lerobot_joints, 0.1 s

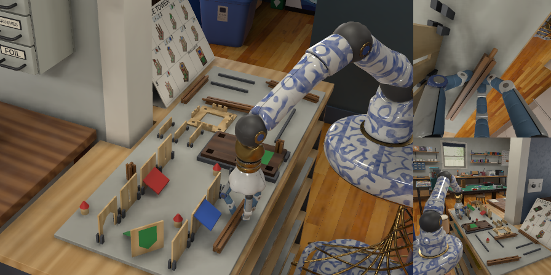R joints -63 48 -5 76 6 56 -122, 333 488 30, -3 0 -100, -100 2 3, 10, tips 0 -28 146, 5 2 147, -5 2 147. Torso joints 529. Base. Camera 37 1525 991, 30 -77 -57, -92 -40 4
{"j1.pos": -63.1, "j2.pos": 48.4, "j3.pos": -4.8, "j4.pos": 76.3, "j5.pos": 5.9, "j6.pos": 56.2, "j7.pos": -122.0, "grip.pos": 7, "thumb_x.pos": 0.0, "thumb_y.pos": -27.6, "thumb_z.pos": 145.7, "index_x.pos": 4.7, "index_y.pos": 2.3, "index_z.pos": 147.2, "middle_x.pos": -5.5, "middle_y.pos": 2.0, "middle_z.pos": 147.0, "t1.pos": 528.6, "forward.pos": 0.0, "left.pos": 0.0, "turn_left.pos": 0.0}

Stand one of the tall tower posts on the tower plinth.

{"j1.pos": -64.0, "j2.pos": 46.7, "j3.pos": -6.3, "j4.pos": 75.7, "j5.pos": 6.9, "j6.pos": 58.6, "j7.pos": -122.6, "grip.pos": 17, "thumb_x.pos": 0.0, "thumb_y.pos": -7.8, "thumb_z.pos": 136.6, "index_x.pos": -22.7, "index_y.pos": -13.0, "index_z.pos": 123.8, "middle_x.pos": 22.9, "middle_y.pos": -13.3, "middle_z.pos": 123.6, "t1.pos": 528.5, "forward.pos": -0.1, "left.pos": 0.2, "turn_left.pos": 0.0}
